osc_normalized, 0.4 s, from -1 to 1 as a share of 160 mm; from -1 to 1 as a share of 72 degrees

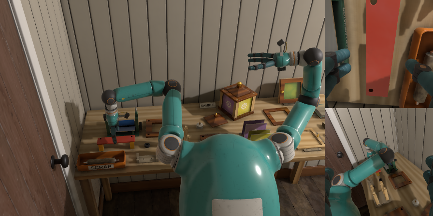R 311 -123 1294, 22 96 -19, 96 -25 -16, 126, tips 0 -75 146, 12 74 147, -12 74 147. L 345 503 889, 3 0 -100, -100 -8 -3, 79, tips 0 47 145, 12 -48 147, -12 -49 147. Base. Camera -822 247 1878, 81 1 -58, -1 -100 -3

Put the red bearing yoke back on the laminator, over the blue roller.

[0.000, 0.000, 0.000, 0.000, 0.000, 0.000, -1.00, 0.000, 0.000, 0.000, 0.000, 0.000, 0.000, 0.000, 0.000, 0.000, -0.003, -0.005, -0.168, 0.000, 0.000, 0.000, 0.18, 0.000, 0.000, 0.000, 0.000, 0.074, 0.000, 0.000, 0.075, 0.000, 0.000, 0.000, 0.000]
